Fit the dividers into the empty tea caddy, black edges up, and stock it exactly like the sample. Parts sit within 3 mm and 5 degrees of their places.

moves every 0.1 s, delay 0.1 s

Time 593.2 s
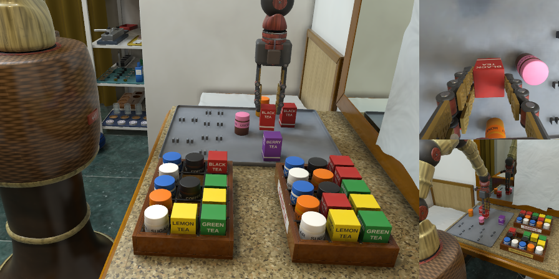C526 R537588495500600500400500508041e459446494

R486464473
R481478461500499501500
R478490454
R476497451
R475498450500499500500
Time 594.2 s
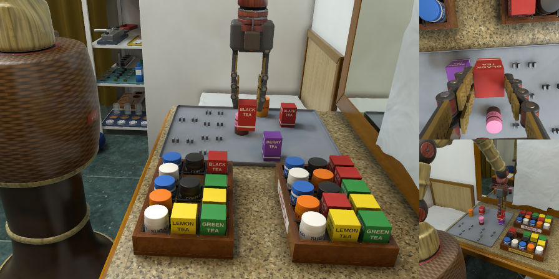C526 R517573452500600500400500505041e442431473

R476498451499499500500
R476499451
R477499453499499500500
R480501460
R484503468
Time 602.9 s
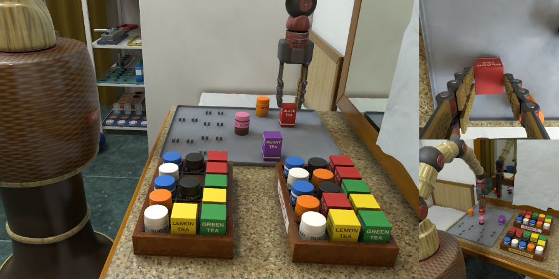C526 R556593512500600500400500500041e469462503

R499499499500500499496
R499499499500500499508
hold
hold
R499490499
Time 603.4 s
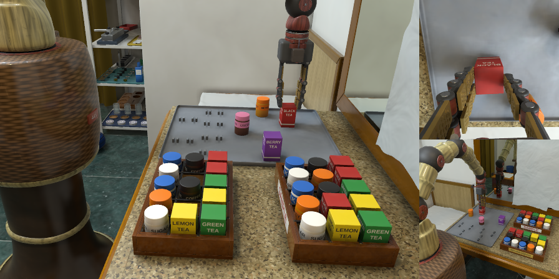C526 R556593512500600500400500500041e469462503

R498480499
R497467499
R495459496
R492456487
R485461476
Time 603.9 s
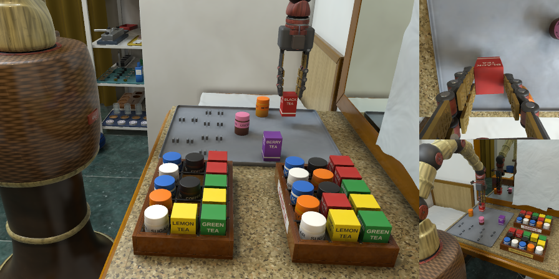C526 R555581512501600500400501500041e465454503

R479474464500501501500
R474486455
R471495451
R470498451
R471498451
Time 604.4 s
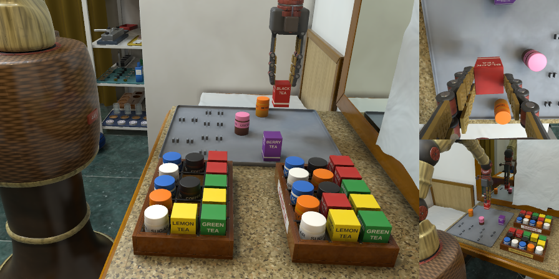C526 R544570492500600500400500500041e456440492

R470499451499501500500
R470498450
R470499450
R471498450
R471499451
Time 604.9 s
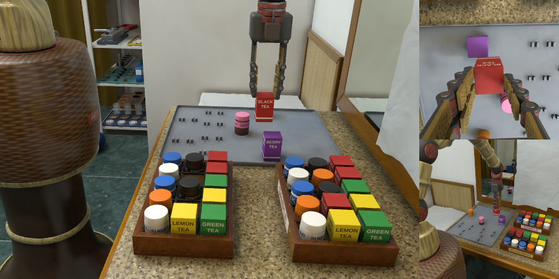C526 R529570465501600500400501501041e447433480

R471499451500501501500
R471498451
R471498451
R471498451
R471498451
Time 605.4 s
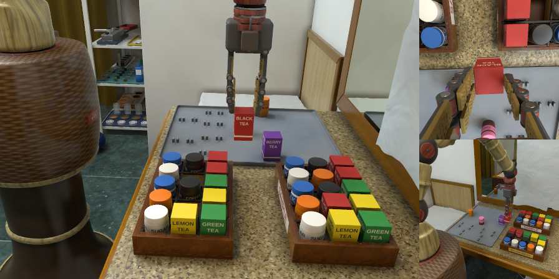C526 R514570438500600501400500502041e440430466

R471499452498501500500
R471499452
R471498452
R471498452
R472499454
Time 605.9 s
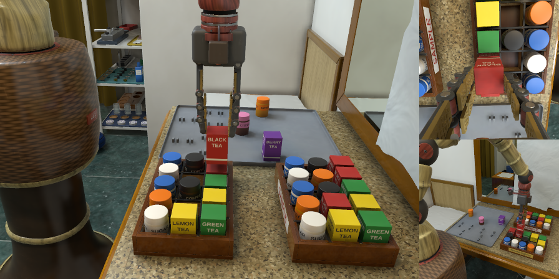C526 R498570411501600500400501503041e432429454

R476501460499501501500
R480502468
R487503480
R493504490
R497503497
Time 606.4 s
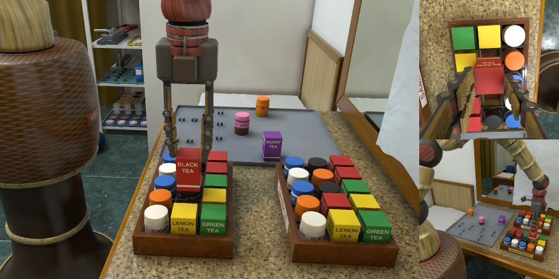C526 R487572391500600500400500504041e428431444

hold
hold
hold
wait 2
R500498502
R500498503
